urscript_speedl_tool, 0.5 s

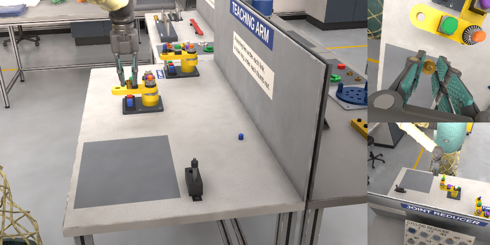R -183 457 1173, 1 100 0, 99 -1 14, 23. Base. Camera 652, -1 47 88, 100 2 0

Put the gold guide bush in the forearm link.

speedl(in_tool([0.143, -0.070, 0.027, 0.00, 0.00, 0.00]), a=5)
rq_move(221)
set_base([0.000, 0.000, 0.000])
